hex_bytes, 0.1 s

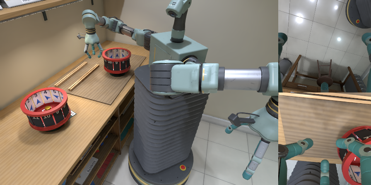R -285 534 1104, 1 100 1, 70 -1 71, 50, tips 0 -33 146, 28 17 147, -28 17 147. L 328 420 294, 0 100 0, -43 0 90, 142, tips 0 82 147, 71 -41 147, -71 -41 147. Base. Camera 759, 2 61 79, 100 -3 0

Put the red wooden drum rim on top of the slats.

800800800800800800A6E800800800800800800800800800800800800800800800000800800800800800800800800800800800800
